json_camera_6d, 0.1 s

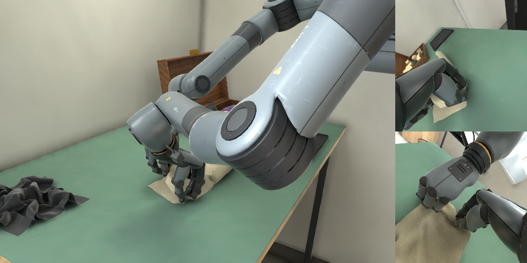R -86 98 878, -4 94 35, -56 27 -79, 0, tips 16 37 124, 24 50 125, 6 50 125, -14 43 56. L -22 152 827, -3 94 34, -71 22 -67, 10, tips 17 -26 123, 24 -57 124, 6 -48 124, -13 -40 67. Base. Camera 1224, 4 -94 -34
{"right": {"position": [-0.086, 0.098, 0.878], "rotation": [0.831, 0.223, -0.510, -0.555, 0.267, -0.787], "gripper": 0.000, "thumb": [0.016, 0.037, 0.124], "index": [0.024, 0.050, 0.125], "middle": [0.006, 0.050, 0.125], "ring": [-0.014, 0.043, 0.056]}, "left": {"position": [-0.022, 0.152, 0.827], "rotation": [0.699, 0.265, -0.664, -0.714, 0.216, -0.666], "gripper": 0.010, "thumb": [0.017, -0.026, 0.123], "index": [0.024, -0.057, 0.124], "middle": [0.006, -0.048, 0.124], "ring": [-0.013, -0.040, 0.067]}, "base": [0.000, 0.000, 0.000]}

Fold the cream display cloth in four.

{"right": {"position": [-0.087, 0.098, 0.878], "rotation": [0.831, 0.223, -0.510, -0.555, 0.268, -0.787], "gripper": 0.000, "thumb": [0.021, 0.070, 0.109], "index": [0.023, 0.033, 0.117], "middle": [0.006, 0.036, 0.116], "ring": [-0.013, 0.043, 0.056]}, "left": {"position": [-0.022, 0.154, 0.827], "rotation": [0.699, 0.263, -0.665, -0.714, 0.214, -0.667], "gripper": 0.000, "thumb": [0.020, -0.056, 0.113], "index": [0.023, -0.042, 0.118], "middle": [0.006, -0.037, 0.116], "ring": [-0.013, -0.040, 0.064]}, "base": [0.000, 0.000, 0.000]}
